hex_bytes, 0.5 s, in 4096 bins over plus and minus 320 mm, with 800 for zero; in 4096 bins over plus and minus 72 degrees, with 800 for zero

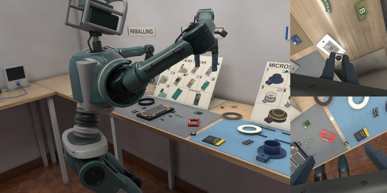R 243 266 1185, 0 100 0, 43 0 -91, 110. L 8 474 1809, 3 100 -7, 100 -2 5, 16. Base. Camera 1380, -2 31 95, 100 8 0

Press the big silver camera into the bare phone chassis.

80080080080080080000054A727830808818884FFF800800800
